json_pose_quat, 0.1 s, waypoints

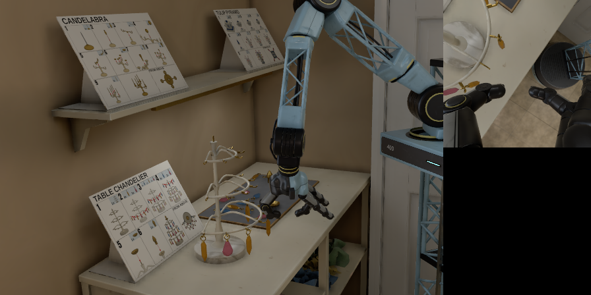R 570 -21 169, -11 -32 -94, -96 27 3, 42, tips 0 -34 158, 30 124 157, 0 32 160, -30 124 157. Base. Camera 1190 1319 788, -29 -92 -26, -95 31 -5
{"arm": {"position": [0.570, -0.021, 0.169], "rotation": [0.143, 0.598, -0.783, 0.093], "gripper": 0.042, "thumb": [0.000, -0.034, 0.158], "index": [0.030, 0.124, 0.157], "middle": [0.000, 0.032, 0.160], "ring": [-0.030, 0.124, 0.157]}, "base": [0.000, 0.000, 0.000]}

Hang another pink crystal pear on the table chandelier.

{"arm": {"position": [0.523, -0.062, 0.173], "rotation": [0.117, 0.554, -0.822, 0.054], "index": [0.030, 0.123, 0.158], "middle": [0.000, 0.032, 0.161]}, "base": [0.000, 0.000, -0.001]}
